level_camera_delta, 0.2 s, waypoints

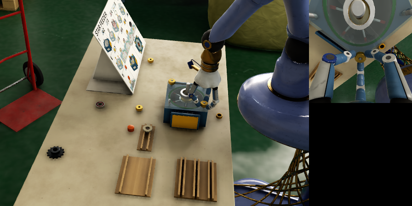R 214 882 1146, 1 100 0, 99 -1 13, 24, tips 0 -21 145, 17 10 146, -17 10 146. Base. Camera 980, 3 61 79, 100 -4 0

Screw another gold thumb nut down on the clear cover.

R500499500499438501502t500499499i500499499m499501499 B500500500
